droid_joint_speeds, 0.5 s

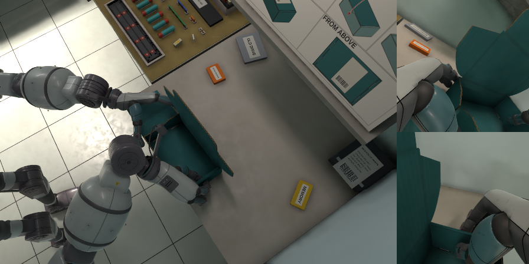R joints 48 23 -31 107 -15 -101 105, 760 -232 44, 45 5 -89, 27 -96 8, 3, tips 22 47 150, 28 70 153, 6 70 153. L joints 34 21 -28 107 29 -30 71, 708 -34 41, 25 -90 -36, -96 -26 -1, 119, tips 22 25 145, 30 -141 147, 6 -142 148. Torso joints 465. Base. Camera 753 -397 934, 6 33 -94, 94 -34 -6

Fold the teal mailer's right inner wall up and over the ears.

[0.00, 0.00, -0.01, -0.01, -0.02, 0.00, 0.00, 1.00, 0.000, 0.000, 0.000, 0.000, 0.000, 0.000, 0.000, 0.000, 0.000, 0.01, 0.00, 0.00, -0.01, 0.00, 0.00, 0.00, 0.00, 0.000, 0.000, 0.000, 0.000, 0.000, 0.000, 0.000, 0.000, 0.000, 0.000, 0.000, 0.000, 0.000]
